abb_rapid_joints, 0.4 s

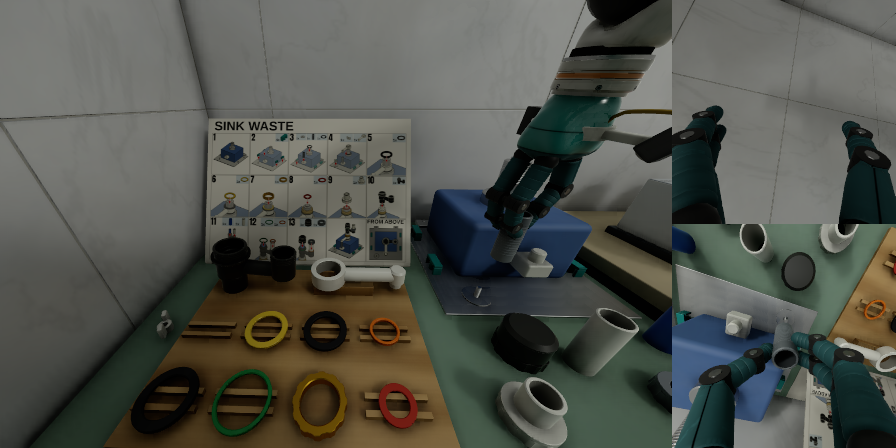R joints 68 112 -70 139 84 -61 -33, 311 -379 142, 8 -3 -100, 14 99 -2, 17, tips 0 -18 145, 12 16 147, -12 16 146. L joints 164 -17 43 59 98 103 -166, 357 34 901, 91 40 -10, 0 -22 -97, 126, tips 0 75 145, 12 -74 147, -12 -74 147. Torso joints 447. Base. Head -27 29. Camera 186 -42 282, 78 -40 -48, -46 -89 0
T_ROB_R: MoveAbsJ [67.7,111.6,-70.4,138.6,84.0,-61.5,-32.8], vmax, fine, tool0;
T_ROB_R: g_MoveTo 17.4;
T_ROB_R: Set_thumb [0.0,-18.3,145.1];
T_ROB_R: Set_index [11.5,15.9,147.0];
T_ROB_R: Set_middle [-11.5,16.5,146.3];
T_ROB_L: MoveAbsJ [164.3,-17.2,43.1,58.6,98.1,103.5,-166.1], vmax, fine, tool0;
T_ROB_L: g_MoveTo 126.1;
T_ROB_L: Set_thumb [0.0,75.1,145.4];
T_ROB_L: Set_index [11.5,-74.1,146.5];
T_ROB_L: Set_middle [-11.5,-74.1,146.5];
Set_torso [447.3];
Set_base [0.0,0.0,0.0];
Set_head [-27.2,28.6];

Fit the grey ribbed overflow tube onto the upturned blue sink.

T_ROB_R: MoveAbsJ [64.0,122.9,-74.1,133.0,91.3,-53.0,-45.5], vmax, fine, tool0;
T_ROB_R: g_MoveTo 2.8;
T_ROB_R: Set_thumb [0.0,-5.3,140.1];
T_ROB_R: Set_index [11.5,4.2,143.1];
T_ROB_R: Set_middle [-11.5,8.2,143.3];
Set_base [-0.1,-0.1,0.0];
